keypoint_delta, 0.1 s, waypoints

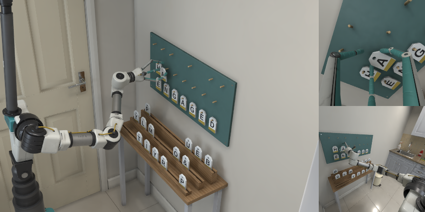R 31 1069 2165, 84 1 54, -1 100 0, 59, tips 0 -35 200, 32 18 199, -32 18 200. Base. Camera 1536, 1 52 85, 100 -1 0

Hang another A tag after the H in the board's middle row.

R513500507500512500500489500t500496500i489501498m511500498 B500500500
